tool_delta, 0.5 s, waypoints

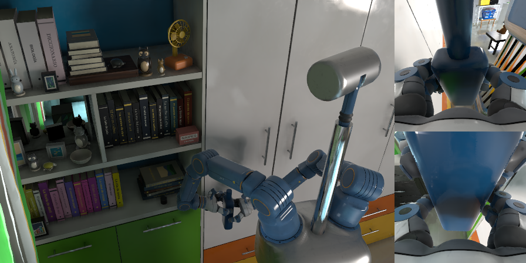R 162 1293 1313, -95 26 -18, -18 0 98, 79, tips 0 -52 116, 15 49 117, -15 49 117. L 144 1236 1308, 95 26 18, 19 0 -98, 66, tips 0 46 116, 15 -44 117, -15 -44 117. Camera 1315, 0 53 85, 100 0 0

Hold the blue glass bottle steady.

R500500501501499499474t500524496i500481498m500481498 L501500499501500500485t500474492i501521495m501521495
